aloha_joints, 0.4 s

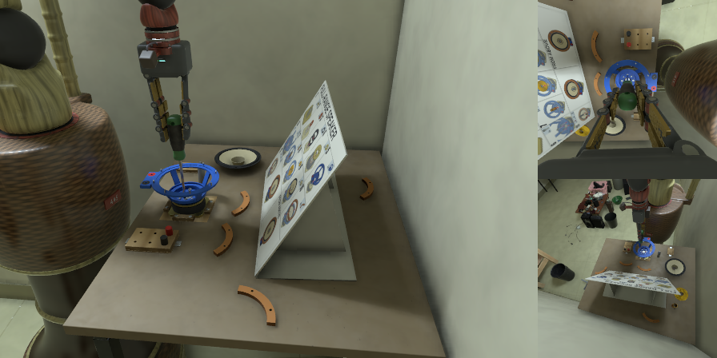R joints -1 -9 30 122 0 37 -102, 399 10 215, 0 0 -100, -98 -22 0, 31. Torso joints 251. Camera 828 -681 539, -26 83 -49, 95 30 -1
[-0.022, -0.161, 0.523, 2.131, 0.007, 0.642, -1.775, 0.23, 0.251]

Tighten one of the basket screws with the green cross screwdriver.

[-0.030, -0.160, 0.527, 2.128, 0.001, 0.641, -2.735, 0.16, 0.251]
